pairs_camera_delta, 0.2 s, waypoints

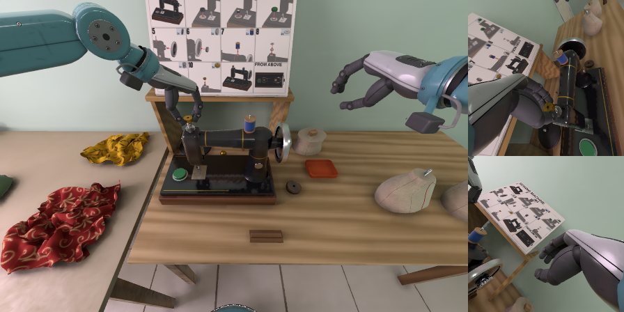R 236 -130 366, -18 17 97, -25 -96 12, 22, tips 15 28 124, 23 65 126, 7 65 125. L -122 -100 446, -1 70 71, -77 45 -46, 16, tips 16 -31 124, 24 -62 125, 6 -62 125. Base. Head 0 46. Camera 539, 0 -70 -72

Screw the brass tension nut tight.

R: position x=+0 y=+0 z=+0 index index_x=+0 index_y=+0 index_z=+0 middle middle_x=+0 middle_y=+0 middle_z=+0 | L: position x=+0 y=-1 z=+0 rotation rx=-0.6 ry=+17.7 rz=+17.6 grip=-15 thumb thumb_x=+0 thumb_y=-18 thumb_z=-6 index index_x=-2 index_y=+9 index_z=-3 middle middle_x=+0 middle_y=+9 middle_z=-4 | base forward=+0 left=+0 turn_left=+0.0
